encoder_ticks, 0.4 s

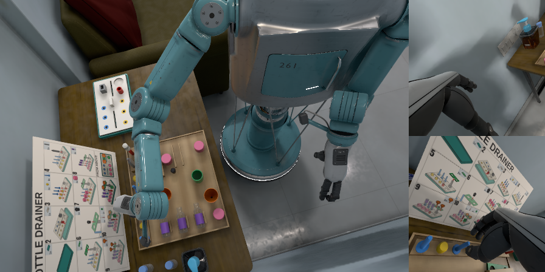R joints 40 42 -27 75 14 -109 109, 474 -511 857, 0 0 -100, -29 -96 0, 23, tips 15 28 124, 24 66 125, 6 66 125. L joints 25 -8 -38 126 -20 -115 27, 408 37 975, 0 0 -100, -100 0 0, 96, tips 15 12 123, 21 -106 124, 4 -106 125. Torso joints 330. Base. Camera 593 -231 1717, -39 -6 -92, 1 100 -7
2507,2522,1736,2902,2204,805,3284,23,15,28,124,24,66,125,6,66,125,2331,1952,1615,3483,1825,740,2351,96,15,12,123,21,-106,124,4,-106,125,330,0,0,2048

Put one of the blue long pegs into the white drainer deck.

2485,2483,1727,2819,2178,896,3306,23,15,28,124,24,66,125,6,66,125,2331,1952,1615,3483,1826,740,2351,96,15,12,123,21,-106,124,4,-106,125,330,0,0,2048
